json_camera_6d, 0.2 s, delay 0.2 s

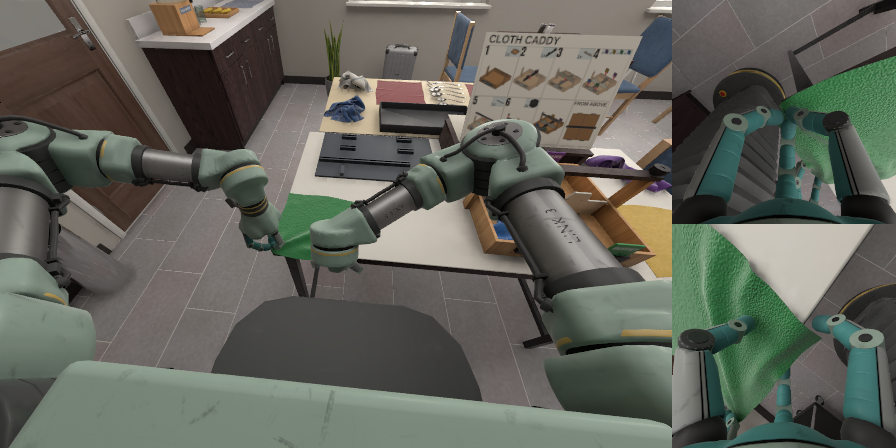R 7 84 608, 4 23 97, -12 97 -23, 73, tips 0 -45 146, 38 22 147, -38 22 147. L -173 55 600, 0 61 79, 6 -79 61, 1, tips 0 10 144, 5 -6 142, -8 1 142. Base. Head 5 52. Camera 530, 0 -61 -79
{"right": {"position": [0.007, 0.084, 0.608], "rotation": [0.991, 0.112, -0.069, -0.125, 0.966, -0.227], "gripper": 0.073, "thumb": [0.000, -0.045, 0.146], "index": [0.038, 0.022, 0.147], "middle": [-0.038, 0.022, 0.147]}, "left": {"position": [-0.173, 0.055, 0.600], "rotation": [-0.998, -0.050, 0.035, 0.061, -0.790, 0.610], "gripper": 0.001, "thumb": [0.000, 0.010, 0.144], "index": [0.005, -0.006, 0.142], "middle": [-0.008, 0.001, 0.142]}, "base": [0.000, 0.000, 0.000], "head": [0.086, 0.908]}

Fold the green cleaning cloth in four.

{"right": {"position": [0.007, 0.085, 0.604], "rotation": [0.991, 0.111, -0.069, -0.124, 0.966, -0.227], "gripper": 0.052, "thumb": [0.000, -0.037, 0.147], "index": [0.032, 0.019, 0.146], "middle": [-0.032, 0.018, 0.147]}, "left": {"position": [-0.173, 0.055, 0.600], "rotation": [-0.998, -0.050, 0.035, 0.061, -0.790, 0.610], "gripper": 0.004, "thumb": [0.000, -0.005, 0.135], "index": [-0.011, 0.007, 0.129], "middle": [0.012, 0.007, 0.130]}, "base": [0.000, 0.000, 0.000], "head": [0.086, 0.908]}
